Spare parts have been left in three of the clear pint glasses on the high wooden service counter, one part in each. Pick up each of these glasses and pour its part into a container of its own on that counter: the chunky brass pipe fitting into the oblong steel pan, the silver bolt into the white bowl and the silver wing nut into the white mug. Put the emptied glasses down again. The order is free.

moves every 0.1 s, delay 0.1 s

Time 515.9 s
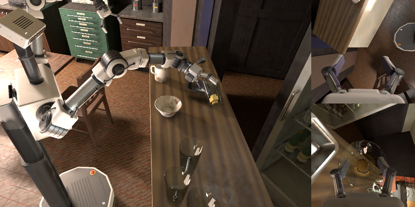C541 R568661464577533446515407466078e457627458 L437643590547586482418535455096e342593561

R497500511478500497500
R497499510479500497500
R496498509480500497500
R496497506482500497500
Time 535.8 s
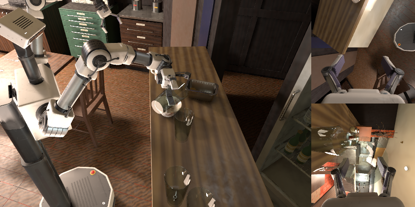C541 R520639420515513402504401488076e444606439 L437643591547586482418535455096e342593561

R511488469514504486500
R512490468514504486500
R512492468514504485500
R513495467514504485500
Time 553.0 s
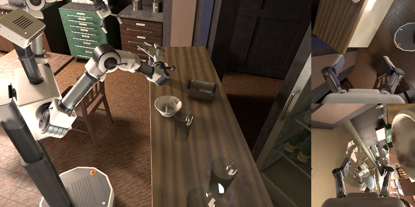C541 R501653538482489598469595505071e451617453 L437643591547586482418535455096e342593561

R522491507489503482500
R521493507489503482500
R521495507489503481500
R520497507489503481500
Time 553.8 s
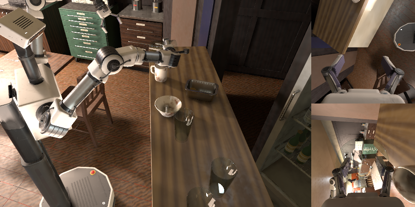C541 R518650544491525596515596477071e453621455 L437643591547586482418535455096e342593561

R517501503489501481500
R517502502489501481500
R517502501489501481500
R517503500489501482500
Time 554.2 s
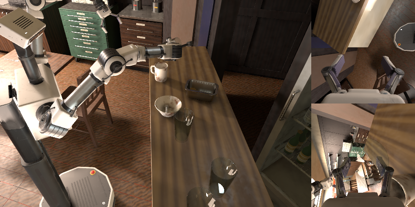C541 R525651546500540592537585463071e455624458 L437643591547586482418535455096e342593561

R516503499489500482500
R515504498489499482500
R515504497489499481500
R514505496489499481500
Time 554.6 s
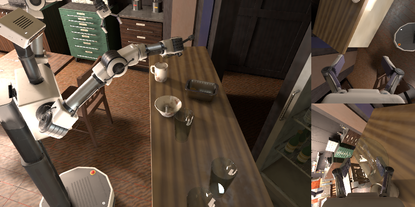C541 R532653546511552585556567451071e456628461 L437643591547586482418535455096e342593561

R514505494489499481500
R513506493489499481500
R512507492490499481500
R511508491490499481500
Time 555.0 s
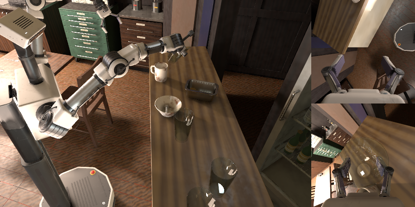C541 R538655545523560577571544444071e456629462 L437643591547586482418535455096e342593561

R510511490490498481500
R509513489489498481500
R507519489490498482500
R505524490491498484500
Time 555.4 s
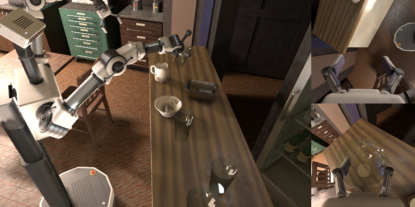C541 R542660542537562569580517442071e453626463 L437643591547586482418535455096e342593561

R502526492493498488500
R500523495496499492500
R498517497
R498510497499500499500
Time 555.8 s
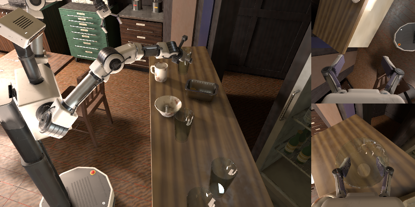C541 R544669540545561565582501443071e452625463 L437643591547586482418535455096e342593561

R497504497
hold
hold
hold
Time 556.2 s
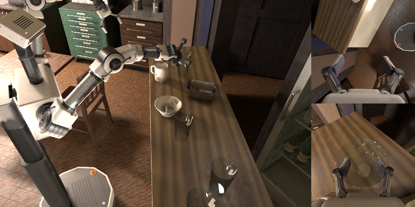C541 R544672540545562565582500443071e452625463 L437643591547586482418535455096e342593561

R499499499500500500524
hold
hold
hold
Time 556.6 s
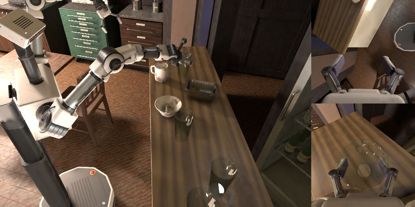C541 R544671540545562565582500443096e452625464 L437643591547586482418535455096e342593561

R498499497
R495493493
R492485488
R487474481
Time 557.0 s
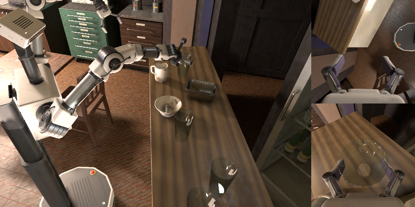C541 R543670538545562565582500443096e450623462 L437643591547586481418535455096e342593561

R483466475
R480460470
R479458466
R480460465
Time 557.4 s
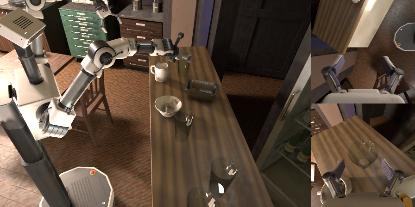C541 R536656528545561565582500443096e443611454 L437643591547586481418535455096e342593561

R483465467
R488475474
R493485482
R497493490
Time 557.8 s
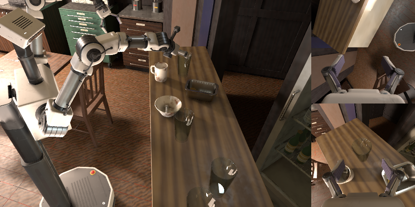C541 R531646519545562565582500443096e437604446 L437643591547586482418535455096e342593561

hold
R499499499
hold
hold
